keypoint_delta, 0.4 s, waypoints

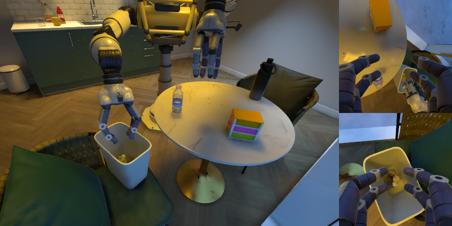R -199 535 556, 13 91 -40, -89 -8 -46, 48, tips 29 -37 235, 29 37 235, -29 40 235, -29 -38 235. L 173 263 682, -4 93 -37, -40 -36 -84, 96, tips 29 60 235, 29 -61 235, -29 -61 234, -29 61 234. Camera 1293, 3 58 81, 100 -4 0

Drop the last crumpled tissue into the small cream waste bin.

R500496499516503511484500493t500491499i500509500m500506500r500492500 L500500500498498496501503504t500500500i500500500m500500500r500500500
